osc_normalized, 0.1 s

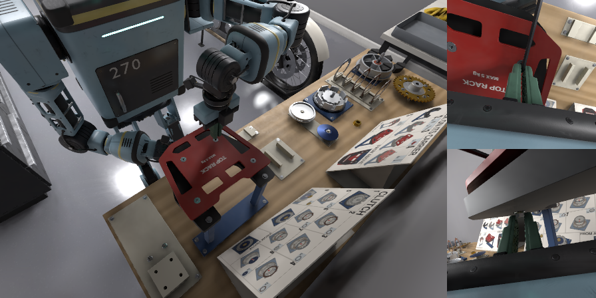R 396 44 166, 74 49 46, 56 -83 -1, 11. L 401 47 254, 0 -1 -100, -3 100 -1, 4. Base. Camera 717 -216 771, -42 39 -82, 63 77 5

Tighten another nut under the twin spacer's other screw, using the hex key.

[0.000, 0.000, 0.000, 0.000, 0.000, 0.000, 1.00, 0.000, 0.000, 0.000, 0.005, -0.005, -0.339, 1.00, 0.000, 0.000, 0.000]
